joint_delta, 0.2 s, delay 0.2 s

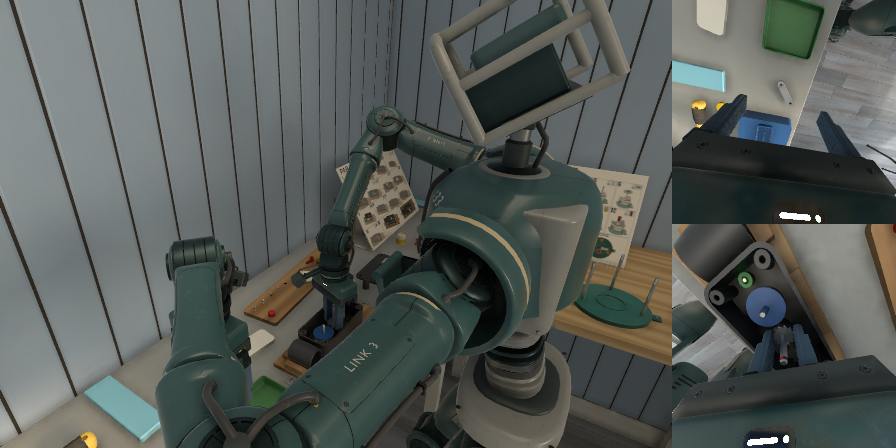R joints 108 -1 -129 106 -79 48 26, 342 20 902, -1 0 -100, 94 -34 -1, 27. L joints 123 88 -121 126 -87 91 -51, 327 366 1028, 0 0 -100, -100 -1 0, 99. Torso joints 446. Base. Camera -48 632 1494, 48 -76 -43, -84 -54 1

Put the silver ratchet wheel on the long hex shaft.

R489494492492491494504473
